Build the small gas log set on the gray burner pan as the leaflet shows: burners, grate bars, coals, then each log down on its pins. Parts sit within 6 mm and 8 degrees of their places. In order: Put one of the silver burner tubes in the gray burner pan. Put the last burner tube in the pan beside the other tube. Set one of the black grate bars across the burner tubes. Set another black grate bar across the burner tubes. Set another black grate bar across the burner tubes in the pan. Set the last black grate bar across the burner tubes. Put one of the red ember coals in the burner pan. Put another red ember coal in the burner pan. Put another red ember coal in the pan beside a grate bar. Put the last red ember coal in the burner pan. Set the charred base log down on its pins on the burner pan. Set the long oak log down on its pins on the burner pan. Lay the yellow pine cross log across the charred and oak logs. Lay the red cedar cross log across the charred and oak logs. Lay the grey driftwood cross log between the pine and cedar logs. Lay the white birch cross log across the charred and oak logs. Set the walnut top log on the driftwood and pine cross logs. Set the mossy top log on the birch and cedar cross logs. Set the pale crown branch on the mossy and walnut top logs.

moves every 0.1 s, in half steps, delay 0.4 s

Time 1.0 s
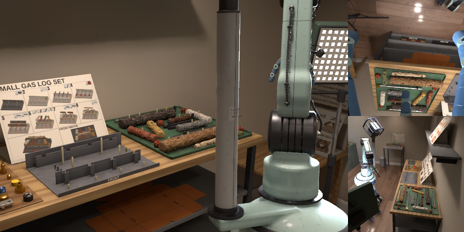C517 R608576612500600501404500471142t500418647i571541647m429541647e581497531

hold
R500492500
R499476502e500478500
R499462504502500501500e502456501
R498460506e504446501
R499478504e503460503
R501492496498500499500e501480503
R503502492498500499500
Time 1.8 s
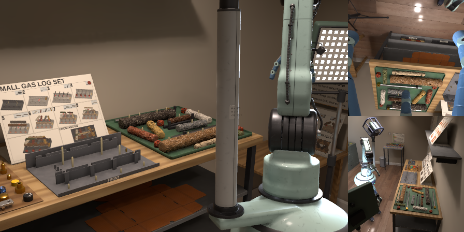C517 R608574611500600501404500471142t500418647i571541647m429541647e581496530

hold
hold
hold
hold
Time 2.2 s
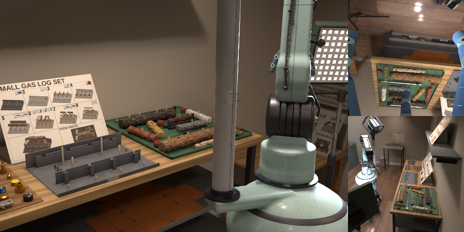C517 R608568612500600501404500471142t500418647i571541647m429541647e582487531

B504498503
B513494510
R501500503 B524490519
B534486528
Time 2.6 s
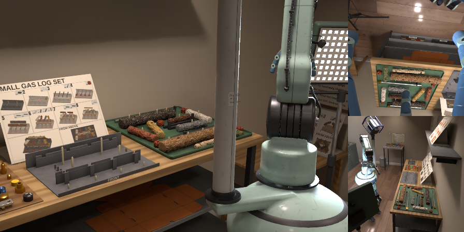C517 R609568612500600501404500471142t500418647i571541647m429541647e582488531

B543482535
B551478541
B555477544
B560476548
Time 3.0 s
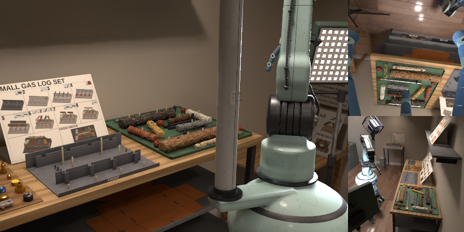C517 R605568620500600501405501467142t500418647i571541647m429541647e582488536

B561475549
B560476548
B557477546
B552479542
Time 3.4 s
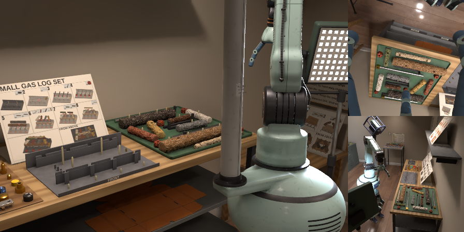C517 R596568643500600501410501457142t500418647i571541647m429541647e581488559

B546481537
B537484530
B528488524
B518492515
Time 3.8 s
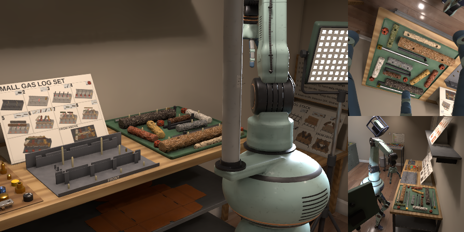C517 R578568673500600501417500445142t500418647i571541647m429541647e576488587

B507497506
hold
hold
hold
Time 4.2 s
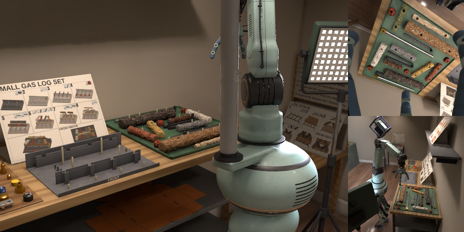C517 R562569692500600500423500436142t500418647i571541647m429541647e570488605

hold
hold
hold
hold
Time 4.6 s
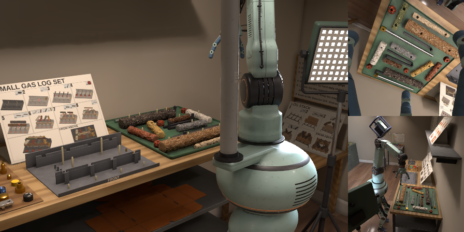C517 R562568691500600501423501436142t500418647i571541647m429541647e569488607

R497500500499506499500t500511500i491495500m509495500
R492502503497514497500t500512500i490494500m510494500
R485514505496524496500t500511500i490495500m510495500
R479528505494534495500t500507499i491495499m509495499
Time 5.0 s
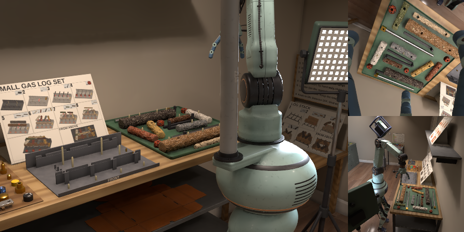C517 R562568692500600501423500436142t500418647i571541647m429541647e569488607

R472544507494544492500t500506500i491495500m509495500
R468558509494552489500t500505500i491494500m509494500
R465568509492558488500t500506500i490494500m510494500
R465572509492560485500t500507500i490494500m510494500
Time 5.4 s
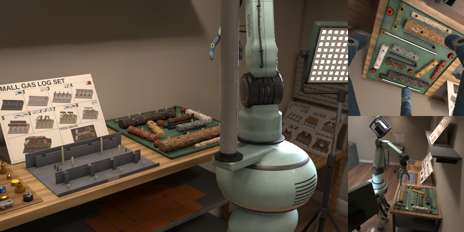C517 R560569692502600499417501444125t500430647i561535647m439535647e569488609

R465580509494560483500t500508500i490494500m510495500
R464582510496560483500t500508500i490494500m510494500
R465586509498558482500t500508500i490494500m510494500
R465592509499558480500t500508500i490494500m510494500
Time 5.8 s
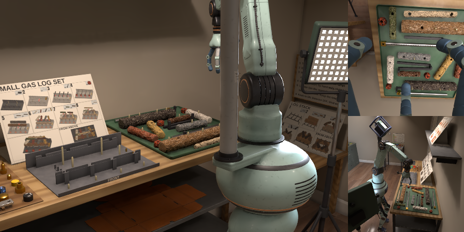C517 R553583694509599490401507485101t500438647i549528647m451528647e565491619

R465592509499554480500t500508500i489494500m511494500
R468594509501552482500t500511500i489494500m511494500
R472596507501548482500t500512500i495497500m505497500
R476592505502540483500t500512500i495497500m505497500
